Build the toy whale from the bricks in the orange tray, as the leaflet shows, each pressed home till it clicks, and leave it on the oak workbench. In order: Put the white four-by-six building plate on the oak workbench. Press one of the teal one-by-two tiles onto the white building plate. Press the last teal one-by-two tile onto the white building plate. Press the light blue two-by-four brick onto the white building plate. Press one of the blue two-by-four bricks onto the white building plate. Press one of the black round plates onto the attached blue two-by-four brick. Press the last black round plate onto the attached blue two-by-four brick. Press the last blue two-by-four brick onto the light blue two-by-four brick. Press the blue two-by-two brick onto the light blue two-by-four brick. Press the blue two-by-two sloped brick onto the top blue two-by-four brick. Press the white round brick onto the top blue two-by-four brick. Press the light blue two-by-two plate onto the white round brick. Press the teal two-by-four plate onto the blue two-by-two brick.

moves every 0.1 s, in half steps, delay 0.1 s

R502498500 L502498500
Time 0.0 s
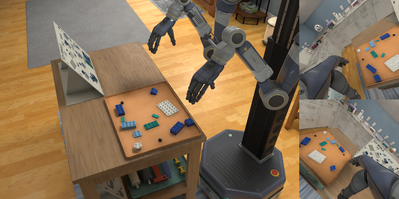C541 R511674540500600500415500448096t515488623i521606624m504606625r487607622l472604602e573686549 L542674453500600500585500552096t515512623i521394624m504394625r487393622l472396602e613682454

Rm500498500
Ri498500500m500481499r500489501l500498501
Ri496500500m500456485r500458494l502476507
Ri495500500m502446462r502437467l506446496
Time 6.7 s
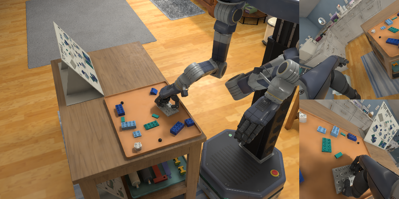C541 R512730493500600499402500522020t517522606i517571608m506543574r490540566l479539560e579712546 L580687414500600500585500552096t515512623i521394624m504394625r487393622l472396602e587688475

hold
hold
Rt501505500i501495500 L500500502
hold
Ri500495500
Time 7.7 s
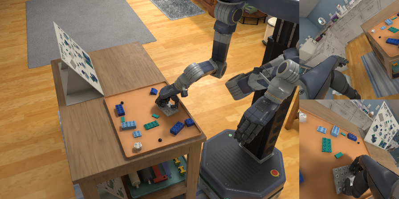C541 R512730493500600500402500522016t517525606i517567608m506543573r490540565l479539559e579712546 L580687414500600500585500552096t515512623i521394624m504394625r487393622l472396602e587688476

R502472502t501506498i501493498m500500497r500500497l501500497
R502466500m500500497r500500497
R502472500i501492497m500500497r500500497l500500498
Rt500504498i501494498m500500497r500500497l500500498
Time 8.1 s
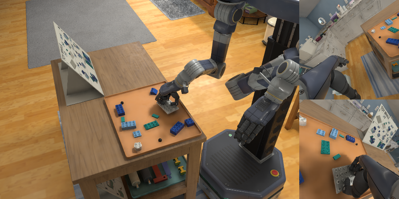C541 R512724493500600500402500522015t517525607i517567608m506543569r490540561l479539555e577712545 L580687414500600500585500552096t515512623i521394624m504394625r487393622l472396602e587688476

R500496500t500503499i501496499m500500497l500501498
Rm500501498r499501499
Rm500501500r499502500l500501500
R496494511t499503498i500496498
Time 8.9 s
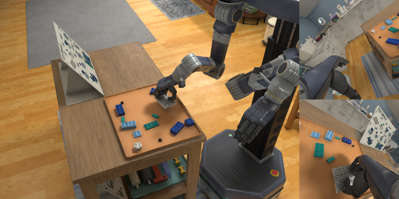C541 R509720499500600500402500522015t517526607i517567609m506544566r490542559l479541553e576712545 L580687414500600500585500552096t515512623i521394624m504394625r487393622l472396602e587688476

R447498591
R447498591t500503499i501494498
R447498591t500504498i501494497m500500499r500501499l500500499
R447498591500498500500i501493497m500500498r500501498l500501499
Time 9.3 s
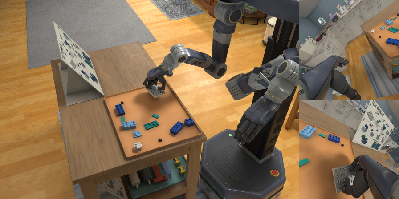C541 R498719516500600500402500522015t517525607i517567609m506544566r490542559l479541553e578712547 L580687414500600500585500552096t515512623i521394624m504394625r487393622l472396602e587688476

R447498589t499505498r500501498l500501498
R447500589t500506497i502492496m500501498
R447500591r500500499
R449510587
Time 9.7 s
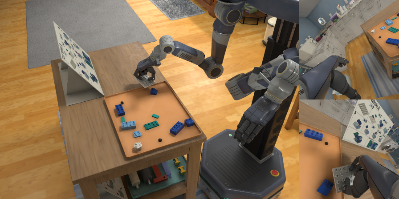C541 R485720539501600499402501521015t517525607i517567608m506545564r490543557l478542551e573711547 L580687414500600500585500552096t515512623i521394624m504394625r487393622l472396602e587688476

R454524580i501492497
R467536560502500502500
R485542531
R497540509
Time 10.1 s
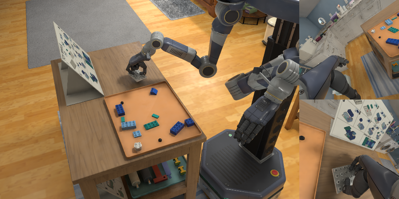C541 R474725556501600500402501521016t517525607i518567608m506545563r490543556l478542551e568710548 L580687414500600500585500552096t515512623i521394624m504394625r487393622l472396602e587688476

R502526500
R502512498
hold
hold
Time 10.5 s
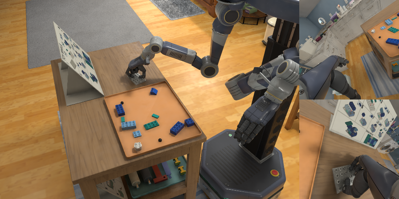C541 R474731557500600500402500521016t517525607i518567608m506545563r490543556l478542551e570711548 L580687414500600500585500552096t515512623i521394624m504394625r487393622l472396602e587688476

Rt500505498i501494497
Rt500502499i500498499
Rt500499500i500501500
Rt500497500i500502500
Rt500496500i500503500
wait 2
Ri500502501
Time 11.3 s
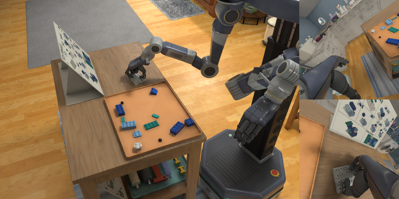C541 R474731557500600500402500521020t517522606i517570608m506545563r490543556l478542551e570711548 L580687414500600500585500552096t515512623i521394624m504394625r487393622l472396602e587688476

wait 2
R502490500t500504500i500496499m500498511r500498510l501497508
R504478497500498500500
R509466478500490500500t500504500i500496499
R515462455500480500500t500503500i500498500r500500502l500500502
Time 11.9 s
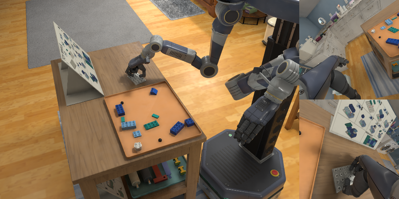C541 R474728556501600500402500520014t517525606i518567607m506543573r490540565l479539558e569711548 L580687414500600500585500552096t515512623i521394624m504394625r487393622l472396602e587688476

R523470428500470502500t500499500i500499500
R530482406500464500500t500501499i500497499m500500499r500500499
R535490397498462500500t500502500i500499500m500501500r500499500
R532492396498462500500t500501500i500498500
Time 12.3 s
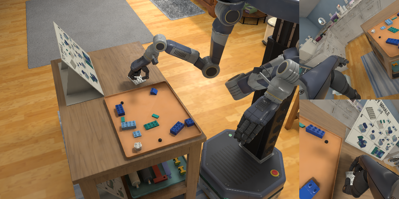C541 R479723539500600501400500496012t517527606i518565607m506543573r490541566l479539559e571711547 L580687414500600500585500552096t515512623i521394624m504394625r487393622l472396602e587688476

R532496396500462500500t500501501i500501501m500500501
R534496395500462500500
R535496397498462500500i500501500r500501500
R533494398498462500500
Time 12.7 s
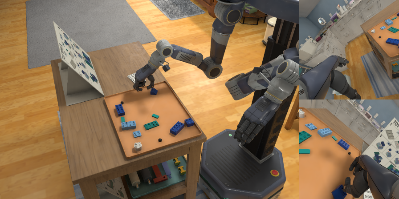C541 R486722516500600501405500468011t517528607i518565608m506543574r490540566l479539559e573711546 L580687414500600500585500552096t515512623i521394624m504394625r487393622l472396602e587688476

R533494398500462500500
R533496398500462498500
R531500400498462500500
R530506406498464500500e477494493
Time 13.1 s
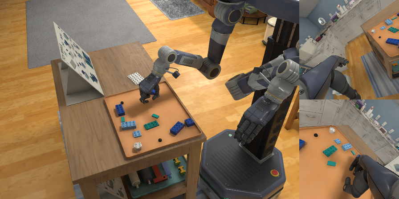C541 R493721493500600500419500442011t517529607i518565608m506543574r490541566l479539559e570711544 L580687414500600500585500552096t515512623i521394624m504394625r487393622l472396602e587688476

R524516434498476500500
R515524463500488500500
R507518483500494500500
R501506496498498500500
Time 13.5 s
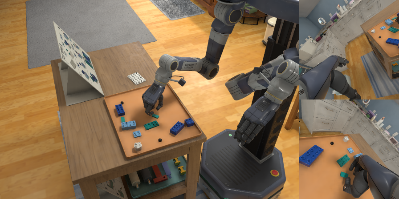C541 R497725481500600501429501430011t517529607i518565608m506543574r490541566l479539559e567710543 L580687414500600500585500552096t515512623i521394624m504394625r487393622l472396602e587688476

hold
hold
hold
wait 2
R502512502
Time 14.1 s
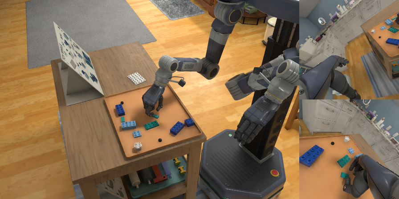C541 R497726480500600500429500429011t517529607i518565608m506543574r490541566l479539559e567710543 L580687414500600500585500552096t515512623i521394624m504394625r487393622l472396602e587688476

R502524502
R502526500
R502520500
R502512500
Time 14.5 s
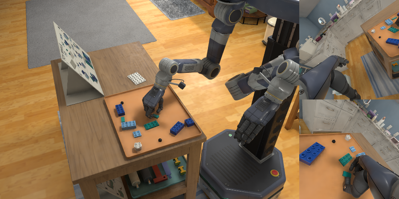C541 R497730480500600500429500429011t517529607i518565608m506543574r490541566l479539559e569711544 L580687414500600500585500552096t515512623i521394624m504394625r487393622l472396602e587688476

R502506502
hold
hold
hold
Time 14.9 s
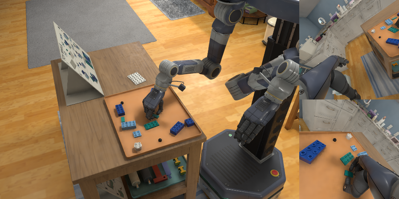C541 R497732481500600500429500429011t517529607i518565608m506543574r490541566l479539559e570711544 L580687414500600500585500552096t515512623i521394624m504394625r487393622l472396602e587688476

R502500500t500505499i500495500
hold
Ri500495500
Ri501495500
Rt500498500i500499499
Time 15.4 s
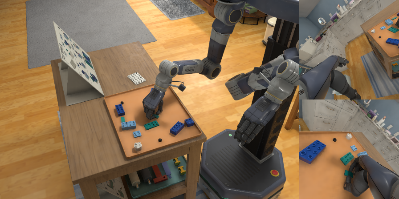C541 R497732480500600500429500429004t517533606i518561608m506543574r490541566l479539559e570711544 L580687414500600500585500552096t515512623i521394624m504394625r487393622l472396602e587688476

Rt501501499i501496498m500500498r500500498l500500499
Rt501505497i501494496m500500497r500500497l501500497
Rt501506497m500500497r500500497
Rt500507497i501492497m500500497r500500497l501501497
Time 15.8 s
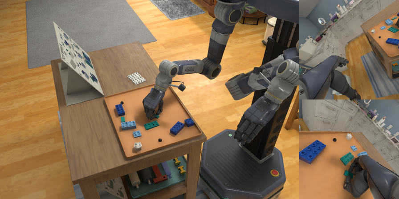C541 R497732480500600500429500429004t518533606i518560607m506543572r490540564l479539557e570711544 L580687414500600500585500552096t515512623i521394624m504394625r487393622l472396602e587688476

Rm500500497r500500497
Rm500500497r500500497l500500498
Rt500507497m500500497r500500497l500500498
R500498500
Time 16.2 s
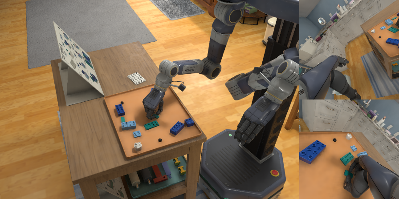C541 R497732480500600500429500429003t518533606i518559608m506543568r490540560l479539555e570711544 L580687414500600500585500552096t515512623i521394624m504394625r487393622l472396602e587688476

R500494500m500500497r500501497l500501498
R502488502
R502478502
R502472500m500501498r499501499l500501499
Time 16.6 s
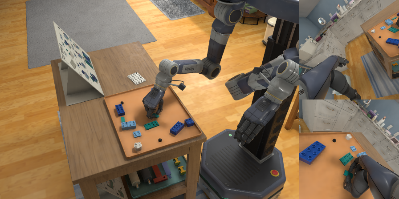C541 R497730481500600500429500429003t518533606i518559608m506543565r490541557l479540552e570711544 L580687414500600500585500552096t515512623i521394624m504394625r487393622l472396602e587688476

R502466500
R500472500
Ri502492495m500501499r500501499l500501499
hold
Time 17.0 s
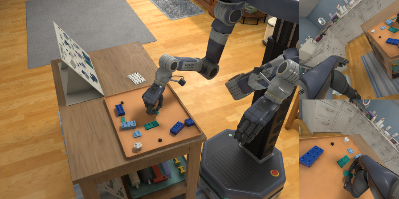C541 R497724480500600500429500429004t518533606i518559608m506544563r490542557l478541552e567710543 L580687414500600500585500552096t515512623i521394624m504394625r487393622l472396602e587688476

R502498502
hold
R496496515
R486494539500504500500
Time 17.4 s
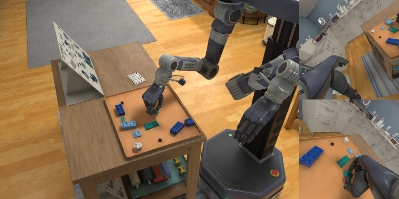C541 R497724481500600500429500429004t518533607i519559608m506545563r490543556l478542551e567710543 L580687414500600500585500552096t515512623i521394624m504394625r487393622l472396602e587688476

R476494565500508498500
R469496586497508496500
R464498597497510496500
R463498599497512496500
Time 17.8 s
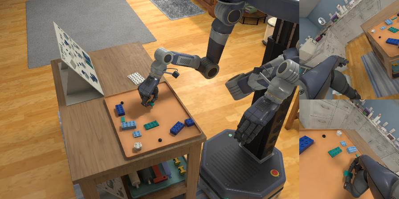C541 R491723496501600498425500433004t518533607i519559608m506545563r490543556l478542551e568710545 L580687414500600500585500552096t515512623i521394624m504394625r487393622l472396602e587688476

R461498601499510496500
R461498601500510498500
R463500599498512498500
R463500599497512496500
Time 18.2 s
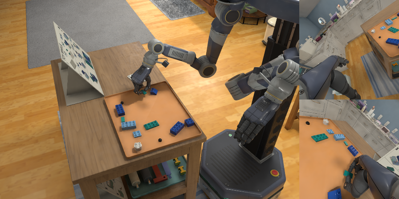C541 R482723518504600497420501440004t518533607i519559608m506545563r490543556l478542551e566710547 L580687414500600500585500552096t515512623i521394624m504394625r487393622l472396602e587688476

R463498599497510496500
R461498599498510498500
R462502597498510498500
R466506592500510498500
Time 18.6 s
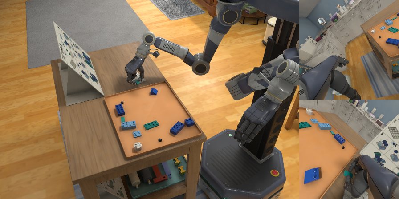C541 R473724540506600494416502446004t518533607i519559608m506545563r490543556l478542551e559708550 L580687414500600500585500552096t515512623i521394624m504394625r487393622l472396602e587688476

R475514573500510498500
R484522543
R495520519
R501510506
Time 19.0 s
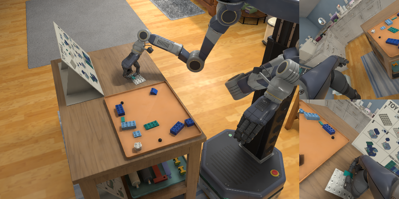C541 R468727553507599493413502451004t518533607i519559608m506545563r490543556l478542551e554705554 L580687414500600500585500552096t515512623i521394624m504394625r487393622l472396602e587688476

hold
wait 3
R502498498
R503496495
hold
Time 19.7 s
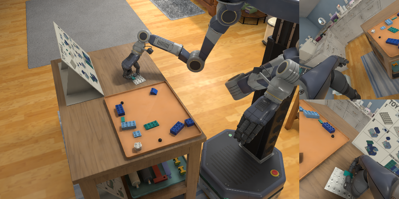C541 R468728554507600493413502451004t518533607i519559608m506545563r490543556l478542551e554705554 L580687414500600500585500552096t515512623i521394624m504394625r487393622l472396602e587688476

hold
hold
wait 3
R500502502495502495500
R498504502495504491500
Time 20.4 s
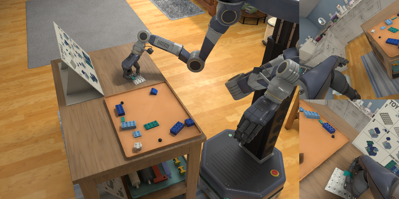C541 R468728553507600493413502451004t518533607i519559608m506545563r490543556l478542551e554706554 L580687414500600500585500552096t515512623i521394624m504394625r487393622l472396602e587688476

R500504502497504492500
R502504500
R502504500t500508496i501493497
R502502500
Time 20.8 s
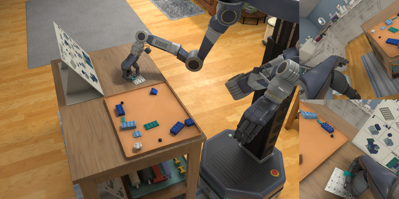C541 R468730554512599490412506453004t518533607i519559608m506545563r490543556l478542551e552705554 L580687414500600500585500552096t515512623i521394624m504394625r487393622l472396602e587688476

hold
hold
hold
hold
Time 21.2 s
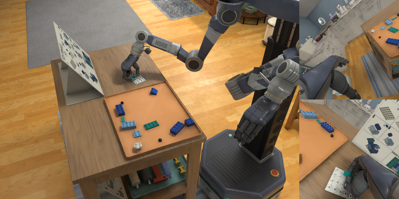C541 R468730554512599490412505453004t518533606i519559609m506545563r490543556l478542551e553705554 L580687414500600500585500552096t515512623i521394624m504394625r487393622l472396602e587688476

hold
hold
R502504500
R502506500
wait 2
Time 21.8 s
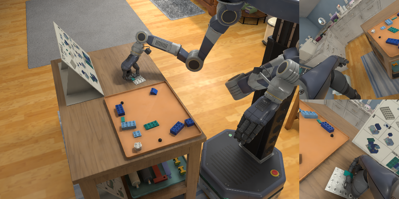C541 R468730554511599490412505453004t518533606i519559609m506545563r490543556l478542551e553705554 L580687414500600500585500552096t515512623i521394624m504394625r487393622l472396602e587688476

R502502500t500503498i500496498
R502498500t500500501i500499500
R502496500t500498500i500501500
R502494500t500497500i500503500
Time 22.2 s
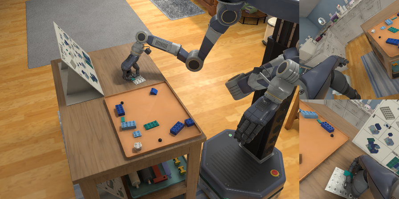C541 R468730554512599490412505453004t518533606i519559609m506545563r490543556l478542551e553705554 L580687414500600500585500552096t515512623i521394624m504394625r487393622l472396602e587688476

R504488499
R506482499502500502500t500500501i500503500m500499504r500498502l500499501
R517486505513498508500t500501500m500499506r500498506l501498505
R528498510524498512500i499500499m500500506r500500505l500499503
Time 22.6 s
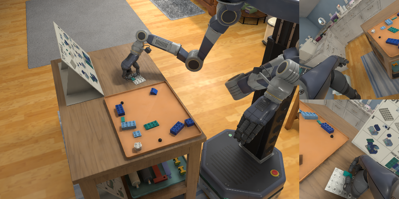C541 R468728554511599491412505453008t518531606i519562609m506545563r490542556l478542551e552705554 L580687414500600500585500552096t515512623i521394624m504394625r487393622l472396602e587688476

R521506507520498509500m500500506r500500503l501498505
R510512500m500499505r500500502l501499504
R502516500m500499504r500500502
R502518500m500500502r500500502l500500502
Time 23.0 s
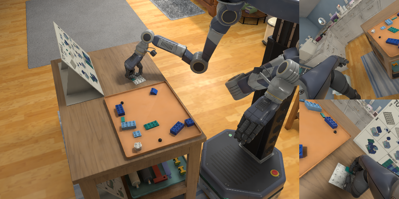C541 R472729556505600503412506452007t518531606i518562607m506544572r490541562l479539557e558707553 L580687414500600500585500552096t515512623i521394624m504394625r487393622l472396602e587688476

R504516501r500500502
R509512503r500500502l500500501
R509502503i499502503
R506496501i499502504r500499501
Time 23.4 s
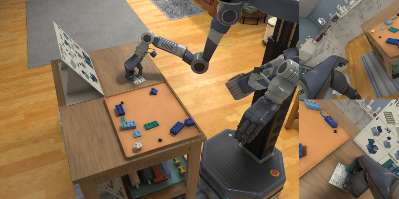C541 R471730555504600503412505452006t518532606i518561605m506544573r490541564l478539559e559707553 L580687414500600500585500552096t515512623i521394624m504394625r487393622l472396602e587688476

R502496502
R502498500
hold
hold
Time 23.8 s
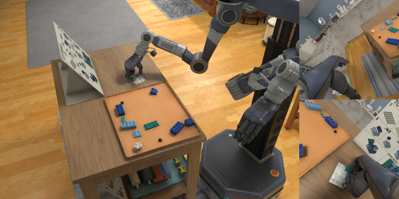C541 R472729556505600503412506452007t518532606i518563609m506544574r490540566l479539559e559707553 L580687414500600500585500552096t515512623i521394624m504394625r487393622l472396602e587688476

R502490500t499496500i499505500
R501478496500502500500i499506500
R499466478500508502500i500503499m500500501
R495460454500516502500i500500499
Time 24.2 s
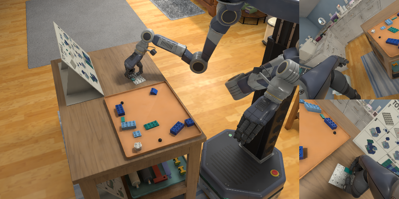C541 R472727555505600503412506454012t517528606i517568609m506544574r490540566l479539559e558707553 L580687414500600500585500552096t515512623i521394624m504394625r487393622l472396602e587688476

R492470424498524502500i500498499
R489484403498528502500
R487492393500530502500
R485496393500530502500
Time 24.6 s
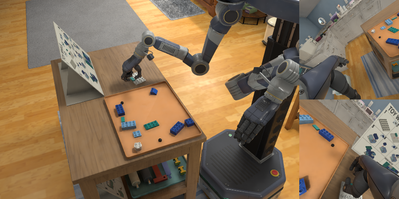C541 R469721537504600501405505470012t517528606i517566608m506544574r490540566l479539559e558707549 L580687414500600500585500552096t515512623i521394624m504394625r487393622l472396602e587688476

R485496393498530502500
R487496393499530504500
R488496395499532504500
R488496395498532502500
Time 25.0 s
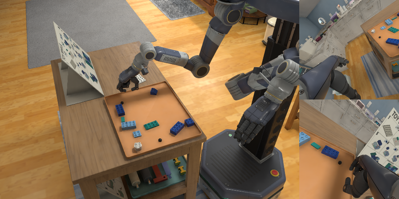C541 R466721514503600500400503493012t517528606i517566608m506544574r490540566l479539559e555706542 L580687414500600500585500552096t515512623i521394624m504394625r487393622l472396602e587688476

R487496393500530502500
R485498393501530504500
R486502397501530504500
R489506405500528502500
